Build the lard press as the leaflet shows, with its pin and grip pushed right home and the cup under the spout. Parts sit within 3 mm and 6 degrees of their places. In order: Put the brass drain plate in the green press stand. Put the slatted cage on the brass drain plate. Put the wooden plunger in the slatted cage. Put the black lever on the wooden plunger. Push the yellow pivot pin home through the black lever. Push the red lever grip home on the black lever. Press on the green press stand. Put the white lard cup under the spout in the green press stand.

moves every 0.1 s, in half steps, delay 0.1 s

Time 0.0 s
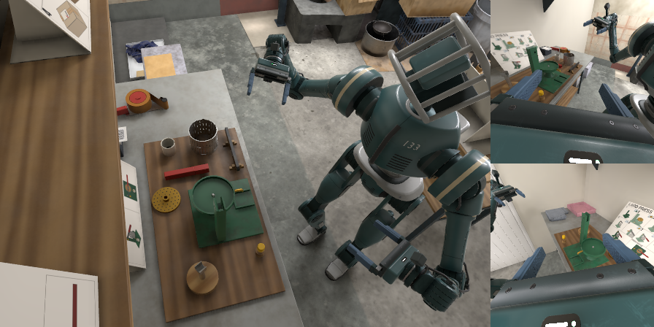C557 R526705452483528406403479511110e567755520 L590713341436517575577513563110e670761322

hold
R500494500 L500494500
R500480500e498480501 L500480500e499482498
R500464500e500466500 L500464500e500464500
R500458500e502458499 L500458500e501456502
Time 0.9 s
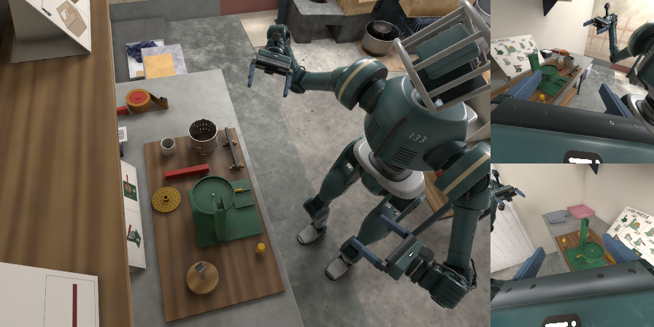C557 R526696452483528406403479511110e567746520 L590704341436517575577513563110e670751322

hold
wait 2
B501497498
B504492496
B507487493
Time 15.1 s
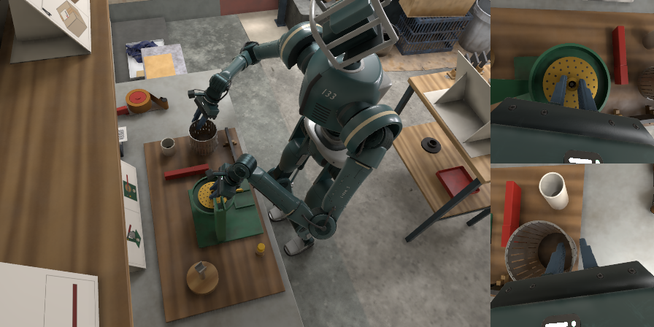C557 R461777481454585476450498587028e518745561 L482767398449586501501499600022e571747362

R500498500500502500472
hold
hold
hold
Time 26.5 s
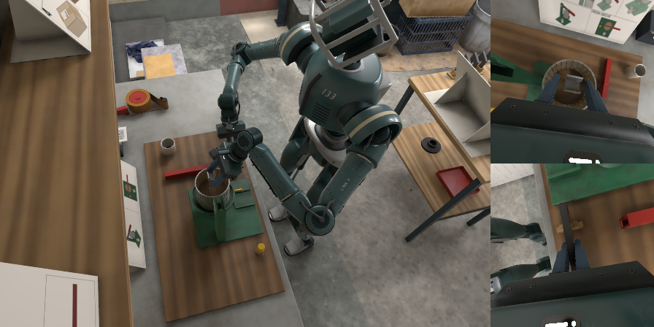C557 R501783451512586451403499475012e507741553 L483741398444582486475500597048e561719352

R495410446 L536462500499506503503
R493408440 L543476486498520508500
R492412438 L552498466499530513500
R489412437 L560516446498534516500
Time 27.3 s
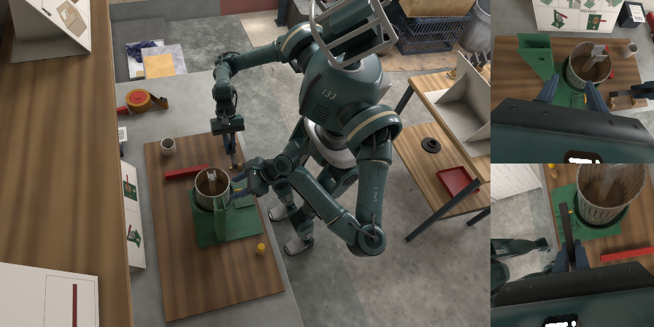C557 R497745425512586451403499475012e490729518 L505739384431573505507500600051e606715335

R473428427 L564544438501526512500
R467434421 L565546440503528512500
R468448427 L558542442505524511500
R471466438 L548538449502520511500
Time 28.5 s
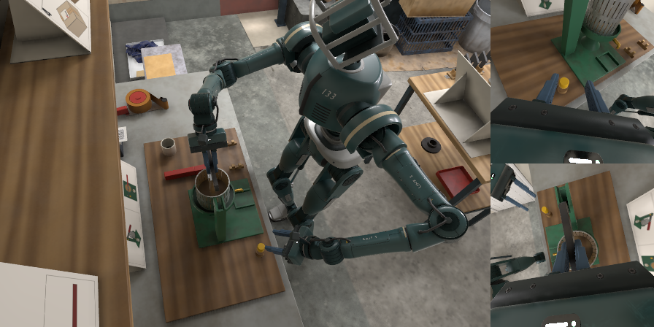C557 R484727394511586451403498475012e490712488 L533765354428559538546500589051e638696340

L512524478
L506512491
hold
hold
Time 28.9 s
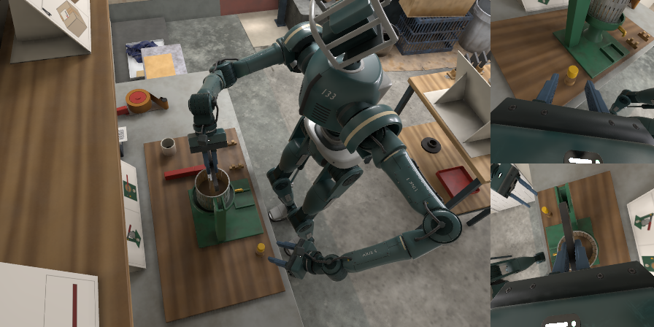C557 R484727394511586451403498475012e490712488 L536771348429556541550500587051e636698339

R504498488 L486512512502500499500
R508500473501500502500 L473524521
R511502462 L467528522
R511504462 L467526519499500498484
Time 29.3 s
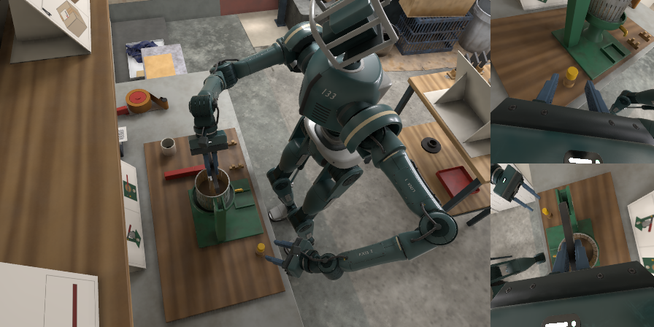C557 R484728391510586451403498475012e491711486 L533774351429557542550499586051e633701338

R509506470 L469524518
R505512482 L472522516500500500500
R503518491 L480516513
R502520496 L487512509500500500465
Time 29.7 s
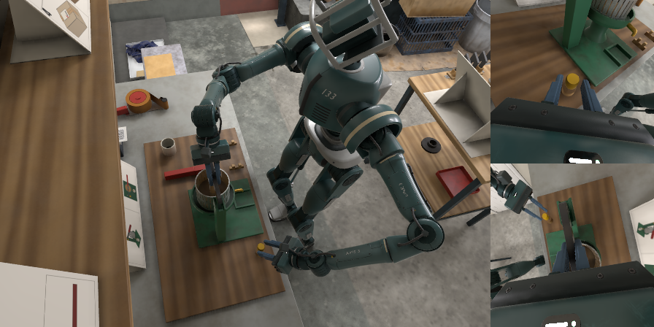C557 R486731384510587451403497475012e493711480 L526780355429557542551499586035e627708337

R502520499
R501522502
R500524500
R500520500
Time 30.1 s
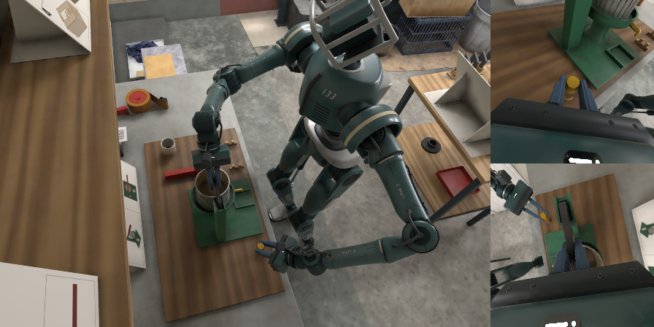C557 R486735384510586451403497475012e494713481 L524781355429557542550499586025e626708337

R500516500
R502512499
R502504499
hold
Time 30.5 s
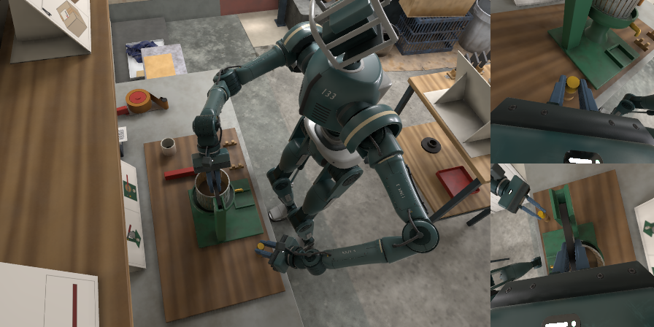C557 R486739384510586451403497475012e494716481 L524781355429557542550499586025e626708337

hold
R502502499502500499522 L500484500
L500466500500502500500
L501456502497510495500
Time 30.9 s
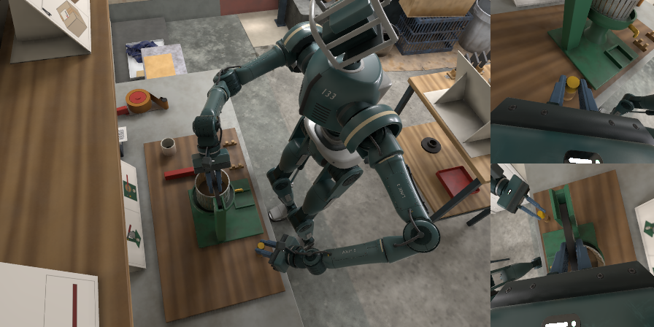C557 R487740384510586451403498475021e494716481 L524779355429557542550499586025e627708337

R499498503 L503460505493520490500
R497486509e498500501 L506478506486534483500
R495472518 L509494506480546477500e463508491
R492460524 L511502505476550475500e450510490
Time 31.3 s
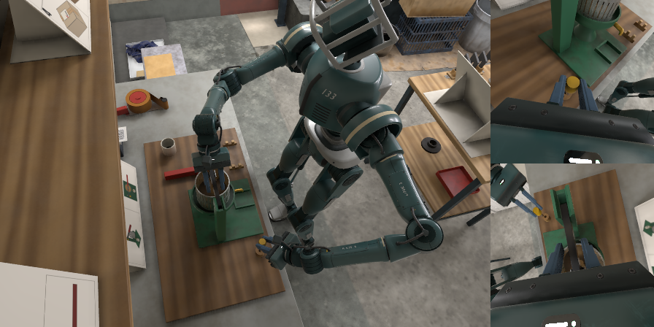C557 R486738385510587451403498475034e494716481 L526772356444566549566500575025e626706337

R491452533501496502518 L509502503473552477500e446508491
R487456549501486502500 L509500506469554479500
R482464567504476502500 L506496506469552482500
R474476587507464503500 L503492505467552486500
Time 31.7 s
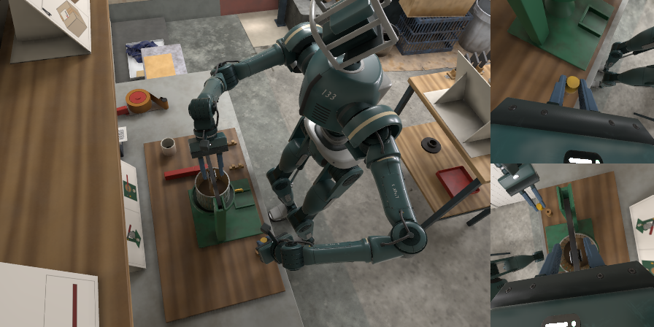C557 R484728394513587453405497469047e491713486 L528772357475584549589500545025e616708335

R470490599509454503500 L501488504466554489500
R463510604508448504500 L499482506467554493500
R462530598509444506500 L497478507466552496500
R460550584509442506500e491494537 L493472507464552500500
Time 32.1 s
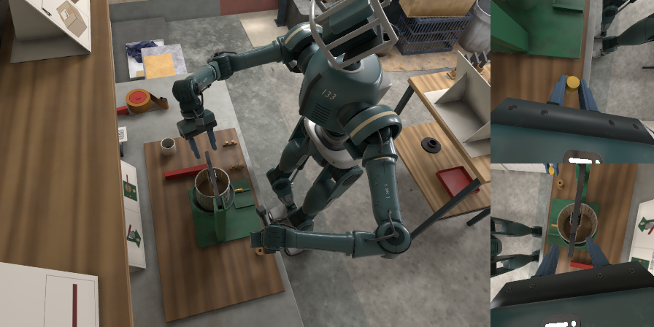C557 R477728414524590465420498440052e487710497 L528769358497595531600501507025e605708334

R461566572509442506500e495498525 L489468509466552503500
R461580557508444509500e500506514 L486464512466552506500
R462592544507444510500e503516498 L483460514466552511500
R463596532505444511500 L481456518468552514500
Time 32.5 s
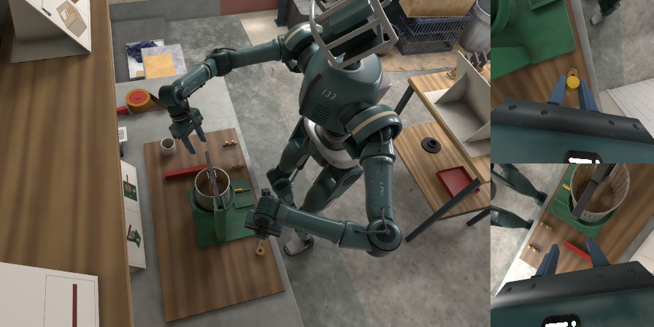C557 R468743429530594483452500412052e486711502 L525762360501600505595501468025e597705334

R465600523502442511500 L480454521469552516500
R467600515502442511500 L477454523472552519500e488476501
R468600509501442512500 L474452527474552522500
R471586503499446513500 L473452528475552524500
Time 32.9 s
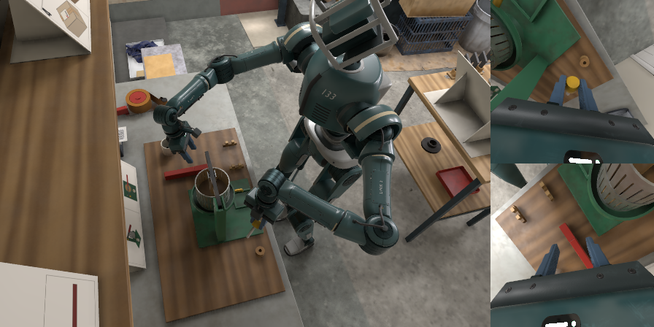C557 R461764434528596499493501400052e488715497 L521753365486598485576501435025e594702335

R477572501499452510500 L472452531477552527500
R484546498498468508500 L473456535481550529500
R490526499499482506500 L474458534484550530500
R494510499499492503500 L481468529489540524500
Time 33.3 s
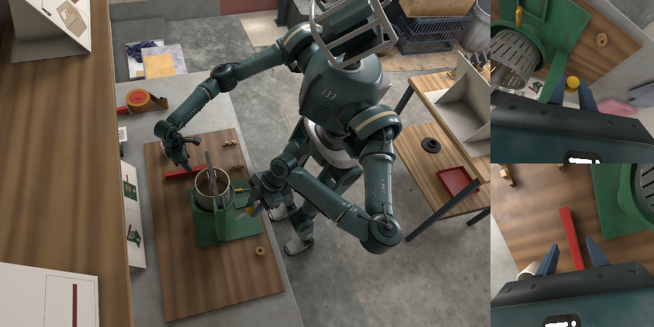C557 R456777434521597507523502403052e491717490 L515743371460589480546501411025e595699334

L487478521493528519500
L490486514496518512500
L494490509498512508500
hold
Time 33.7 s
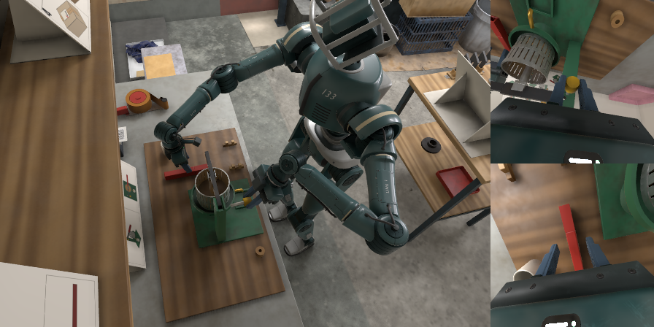C557 R456777434521598508525502403052e491718489 L512738376446583485527500404025e598699334

hold
L498500501500500500500
hold
R501504502
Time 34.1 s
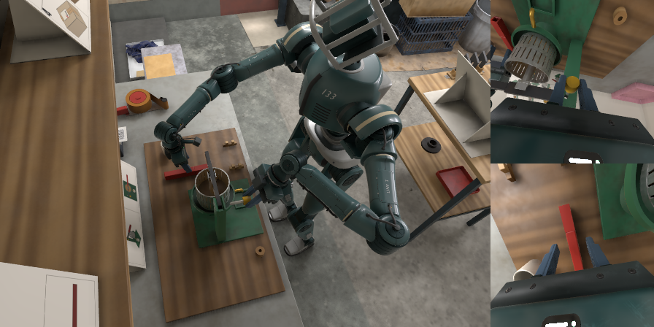C557 R456777434521598508525502403052e491718489 L512738376444582486526501403025e599699334

R499520503500498500500 L497498499
R501538504 L493496500498502501500
R505548504 L487496499
R509548503500500500485 L486498497
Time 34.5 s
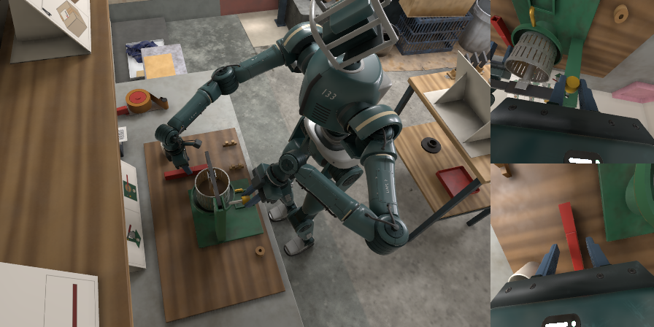C557 R456782435521598508526502403052e492719489 L511738376444582486525500403025e598699334

R511544502 L485498496
R509538503 L485500496
R506528501 L483500497
R504520502500500500463 L483500497
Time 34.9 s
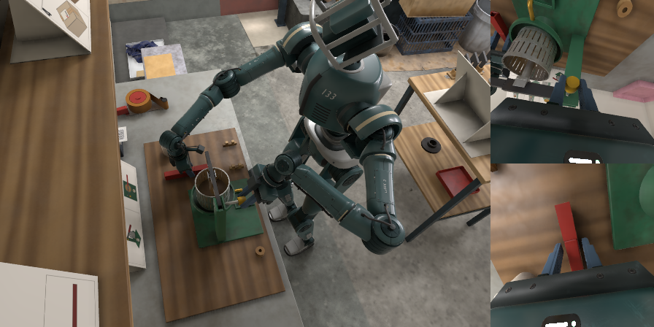C557 R458791436521598508526502403037e493724489 L508737375444581486525500403025e596699334

R503508501 L481500493
L477500494
L472500494
L472500494
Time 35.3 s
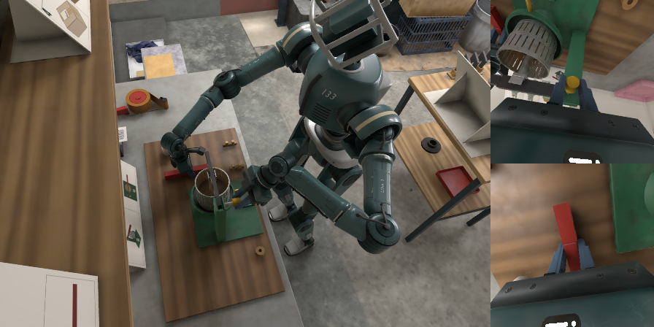C557 R458793436521598508526502403023e494725489 L503737374444582486525500403025e593699335

L475500495
L478500496
L481500496
L486500497
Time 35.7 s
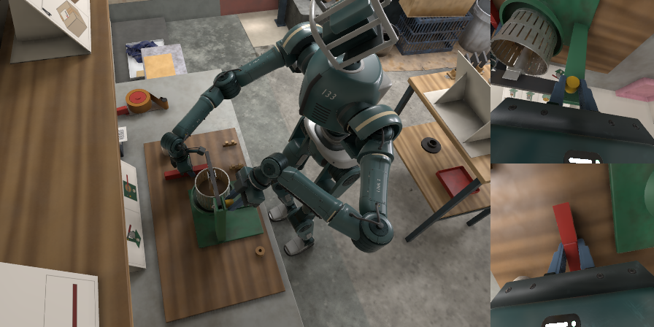C557 R458793436521598508526502403022e494725489 L498737373444581486525500403025e589699335

L492500498
hold
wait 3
R497502499
hold
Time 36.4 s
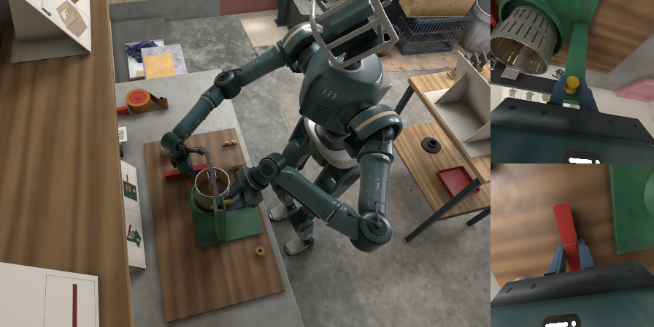C557 R459793436521598508526502404022e494725489 L498737372445582486525500403025e588699336

hold
R497486499500502500500 L493500500499500503521
R498468501500508500500
R505450504500526500500
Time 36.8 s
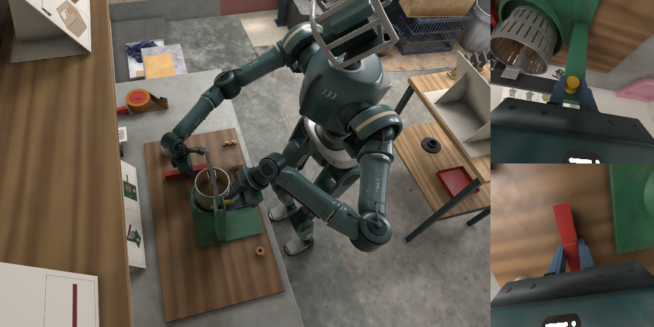C557 R459792436521598508526502403022e493725489 L498737372444582486525500403025e588699336

R517438508500544500500
R526424514500552500500
R530414516499556498500 L494498499
R530408516501558497500e487490564 L507488500
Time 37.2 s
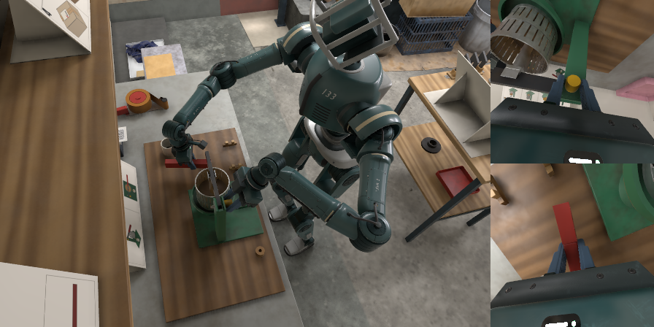C557 R462779437521598501498501400022e489722501 L497737373444582486525500403035e588699336

R529406514501558497500e492490553 L516474502
R527412511501558497500 L525464505
R524420508499558498500 L529456507
R518428502500560500500 L519448507
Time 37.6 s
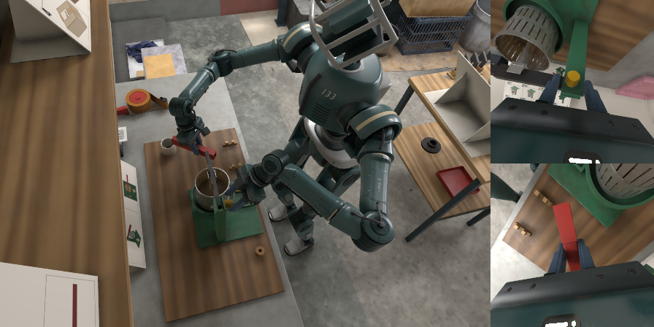C557 R468760440519598490456500410022e486720514 L500733373444581486525500403046e590698335

R512434499502562499500 L506444506
R505444497501560497500 L494448506
R503454493499558498500 L491456504
R503462493500556500500 L493474504
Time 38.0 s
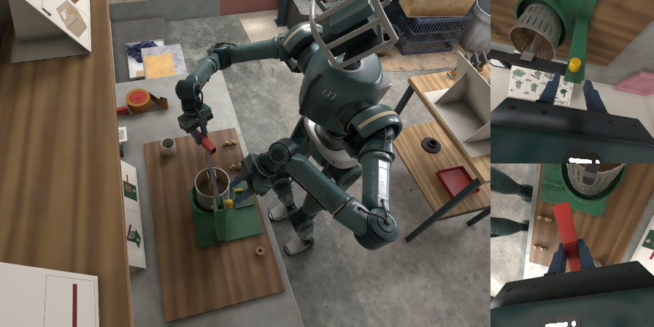C557 R471747440513598482422499438022e486716518 L502722374444581485525500403046e590693336

R501468494500552500500
R501476497500540500500 L500500500
R502484499500526500500
hold
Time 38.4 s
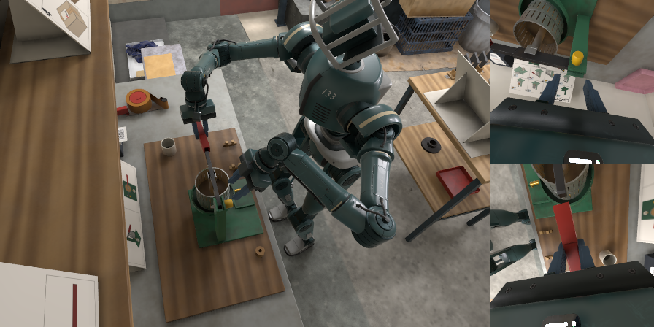C557 R472739438504597477404498472022e485714519 L501718375444581485525500403046e588692336

hold
hold
hold
R500500500500502500500
R503500501
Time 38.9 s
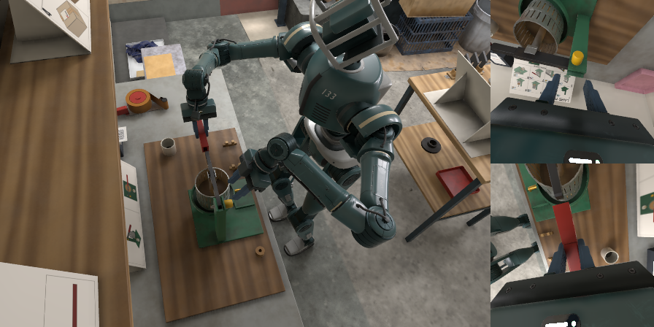C557 R472739438504597477403498475022e485714519 L501718375444581485525500403046e588692336

hold
hold
hold
R501500494502500499500
R504500488
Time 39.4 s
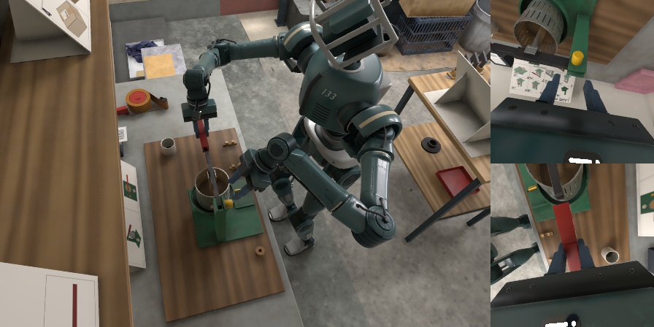C557 R472739438503597477403498476022e485714520 L501718375444581485525500403046e588692336

R505500482503500501500
R505500482
R505498482
R504498481
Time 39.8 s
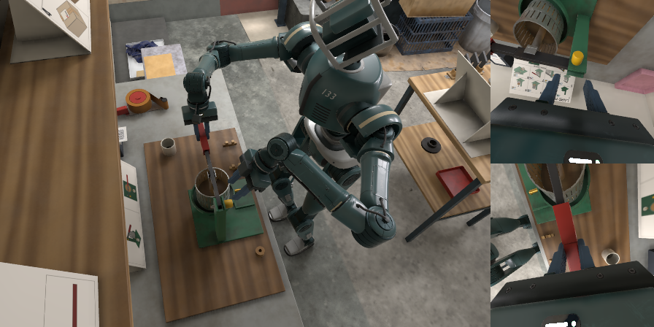C557 R473739435504598478403498476022e485713516 L501718375444581485525500403046e588692336

R507500474
R509500467
R509500463
R510500464
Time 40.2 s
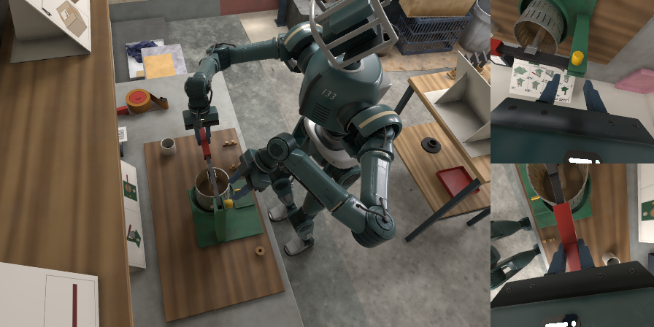C557 R474739430503598478403498476022e485713511 L501718375444581485525500403046e588692336

R508500468
R505500475498498501500
R505500482
R504500488500500500500
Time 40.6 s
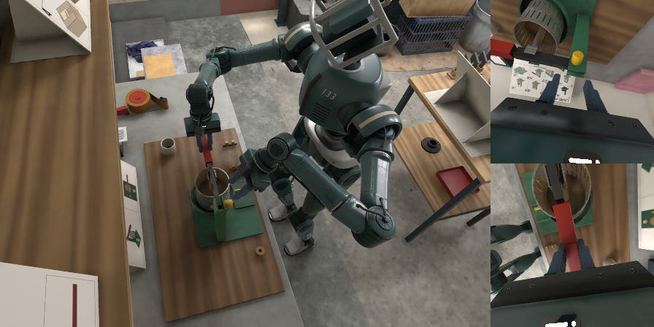C557 R476739423503598478403498475022e485712505 L501718375444581485525500403046e588692336

R502498492
hold
hold
hold
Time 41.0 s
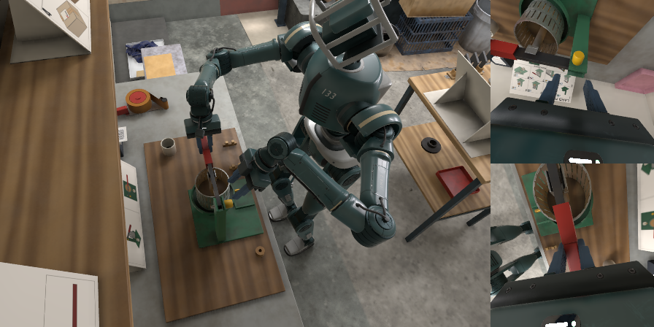C557 R476739422503598478403498475022e486711504 L501718375444581485525500403046e588692336

R504500495499500498522
hold
hold
hold
hold
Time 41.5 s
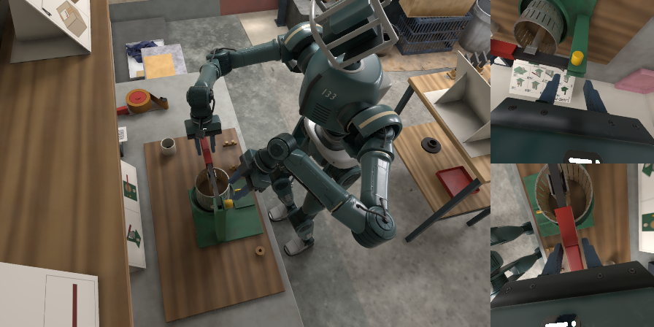C557 R477739421504597478403498475041e486712503 L501718375444581485525500403046e588692336

hold
hold
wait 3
R498492501
R498478504
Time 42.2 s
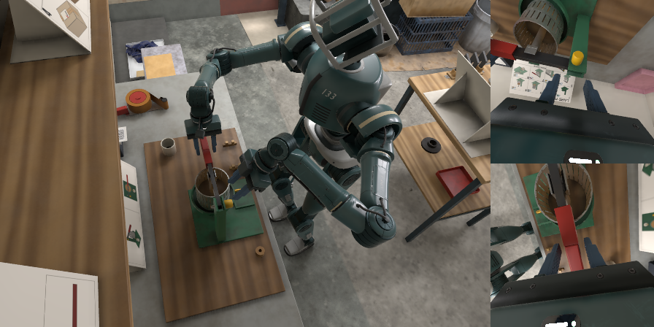C557 R477739421504597478403498475044e486712503 L501718375444581485525500403046e588692336

R497462509
R498452511e494464509
R496464522498502501540e493470522 Le503492501
R488492537497508499540e494496542
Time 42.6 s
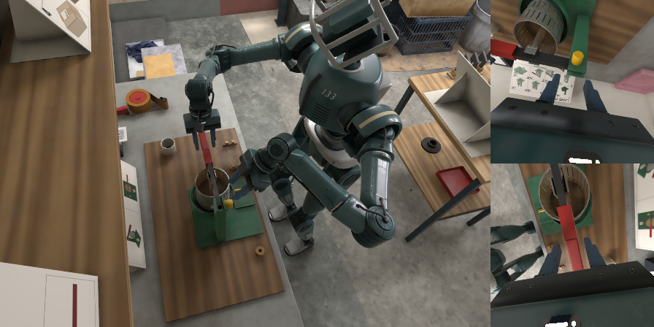C557 R476732423504597478403498475044e485707504 L501718375444581485525500403046e588692336

R485524553494516499536
R480546567490522499500
R480558574487528499500
R481562575487532499500
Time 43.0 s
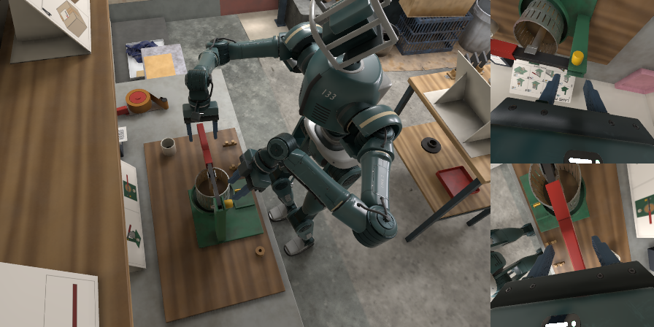C557 R473735433501596473401497486077e484710517 L501718375444581485525500403046e588691336

R480562574487534499500
R473564568484538501500
R463566560482540502500
R450566550482540502500
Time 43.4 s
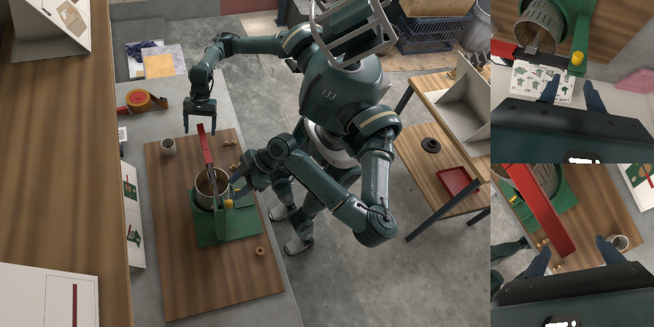C557 R468749449493593463401497511086e490719539 L501718375444581485525500403046e588691336

R436562541485538503500
R424562534488532503500
R420560532491524504500
R419558530493520504500
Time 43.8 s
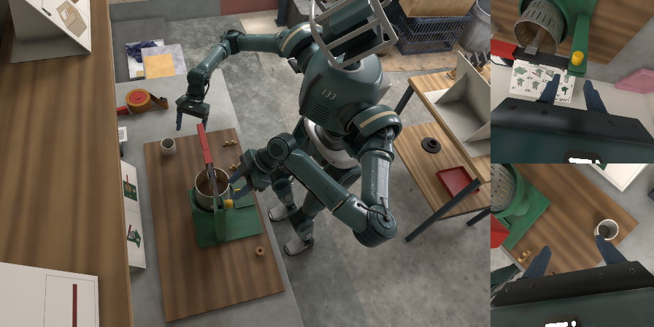C557 R456762458481588456407498537086e497725551 L501718375444581485525500403046e588691336

R428550526495516503500
R444540521495512503500
R461528514497508502500
R474518508498506501500
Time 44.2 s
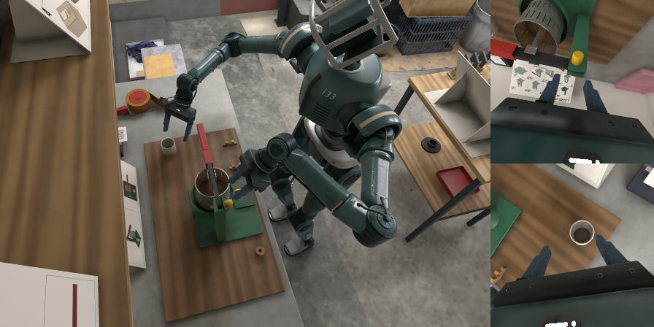C557 R441773464473585455412498548086e498728551 L501718375444581485525500403046e588691336

R484510506
hold
hold
hold
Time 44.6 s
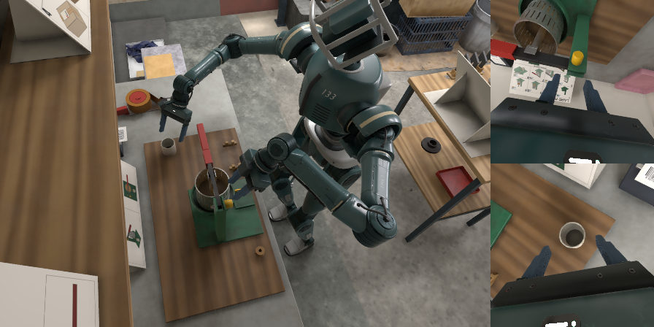C557 R437775465472585455414498550086e498729550 L501718375444581485525500403046e588691336

R493518490499500503500
R486536483
R486544478
R486540478500500500484
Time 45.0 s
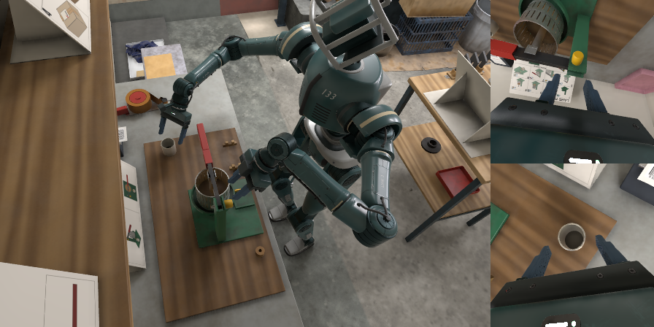C557 R435780463471584454413497550086e498732547 L501718375444581485525500403046e588691336

R488536479
R489532481
R493524486
R496516491
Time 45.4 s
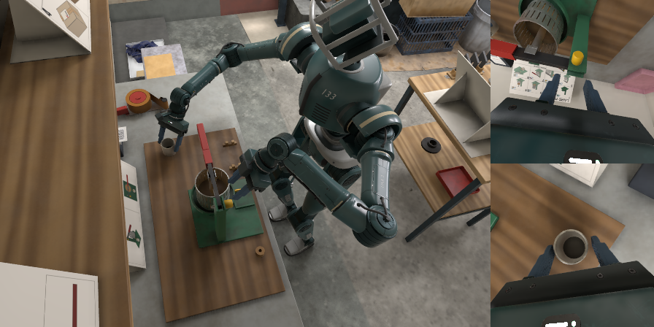C557 R433787459471584454413497550070e497734542 L501718375444581485525500403046e588691336

R498508497
hold
R500500500
R500500500500500500460
R500500500500500500460
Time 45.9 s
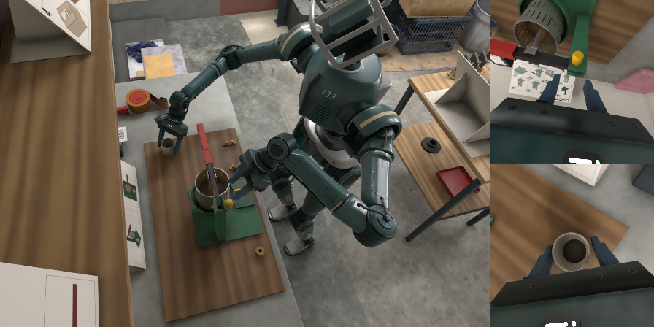C557 R432789458471584454413497550070e497735540 L501718375444581485525500403046e588691336

R500500500500500500460
R500500500500500500460
R500500500500500500490
R500500500500500500490
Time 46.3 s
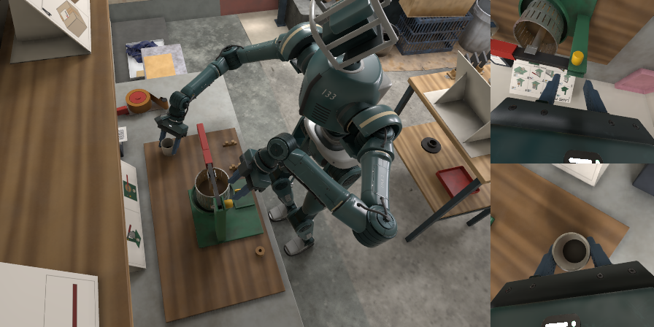C557 R432789458471584454413497550055e497735540 L501718375444581485525500403046e588691336

R500500500500500500490
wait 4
R500484500
R506466501
R528452503
R554448505
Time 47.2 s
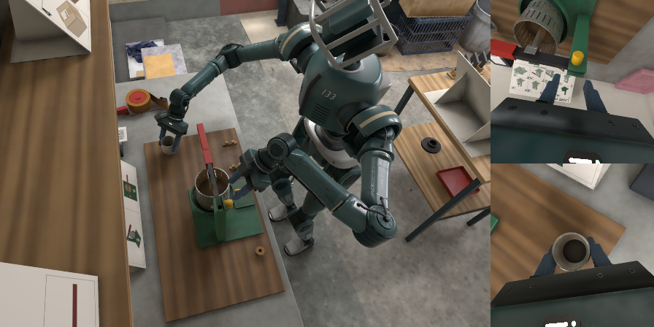C557 R435783458471584454413497550055e497733543 L501718375444581485525500403046e588691336

R574446503
R586446496
R593450484
R597456476
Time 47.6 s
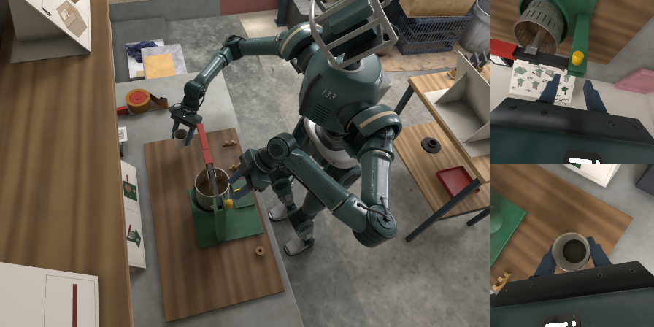C557 R452772457470584454414497550055e499730551 L501718375444581485525500403046e588691336

R597462469
R595468463
R595472456
R592478451
